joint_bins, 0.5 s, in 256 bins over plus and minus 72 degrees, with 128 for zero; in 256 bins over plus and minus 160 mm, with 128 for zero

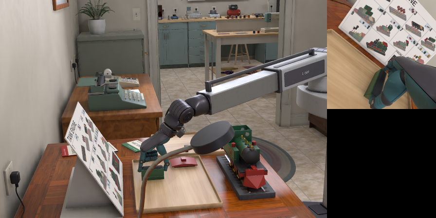R joints -21 83 331 -22 -53 37, 905 280 46, 0 0 -100, 99 -13 0, 46, tips 15 3 122, 16 93 121, 7 35 83, -9 31 75, -17 31 66. Torso joints 586. Base. Camera 1175 1698 659, -21 -94 -26, -97 23 -3

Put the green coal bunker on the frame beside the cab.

128 131 126 129 125 127 81 128 131 126 128 125 127 128 126 122 128 127 123 129 127 123 128 128 128 128
